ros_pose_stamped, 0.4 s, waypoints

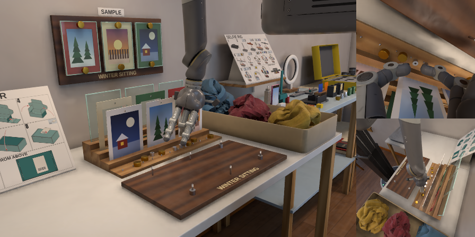R 538 -260 64, 14 6 -99, -17 98 4, 18, tips 0 -22 158, 30 125 157, 0 20 161, -30 125 157. Camera 16 666 401, 50 -83 -25, -86 -51 -3
pose: {position: {x: 0.5376, y: -0.2599, z: 0.0644}, orientation: {x: -0.086, y: 0.993, z: 0.026, w: 0.071}}
gripper: {position: 0.0180}
thumb: {thumb_x: 0.0000, thumb_y: -0.0216, thumb_z: 0.1579}
index: {index_x: 0.0303, index_y: 0.1249, index_z: 0.1566}
middle: {middle_x: 0.0000, middle_y: 0.0197, middle_z: 0.1606}
ring: {ring_x: -0.0303, ring_y: 0.1247, ring_z: 0.1570}

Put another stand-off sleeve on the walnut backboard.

pose: {position: {x: 0.5596, y: -0.2525, z: 0.0447}, orientation: {x: -0.091, y: 0.993, z: 0.024, w: 0.066}}
gripper: {position: 0.0182}
thumb: {thumb_x: 0.0000, thumb_y: -0.0215, thumb_z: 0.1580}
index: {index_x: 0.0303, index_y: 0.1242, index_z: 0.1571}
middle: {middle_x: 0.0000, middle_y: 0.0199, middle_z: 0.1605}
ring: {ring_x: -0.0303, ring_y: 0.1248, ring_z: 0.1573}
